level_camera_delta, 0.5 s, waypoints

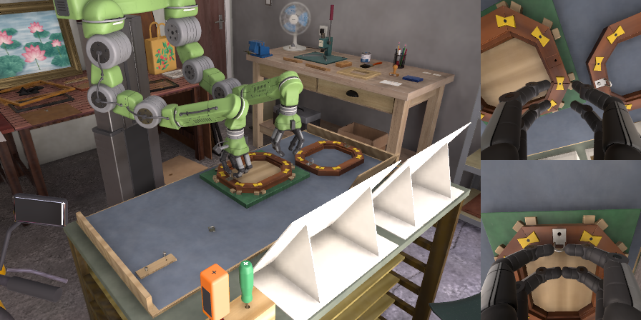R -27 693 1223, 0 100 0, -65 0 76, 14, tips 19 -16 131, 18 13 131, -18 8 128, -18 -7 128. L 162 648 1318, 0 100 0, 95 0 30, 32, tips 19 24 146, 18 -24 147, -18 -24 147, -18 24 147. Base. Camera 1633, -1 46 89, 100 2 0

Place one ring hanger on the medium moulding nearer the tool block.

R501503501500500500486t500504498i500493497m500499500r500501500 L500500500500500500499i500500499m500500500r500500500 B500500500
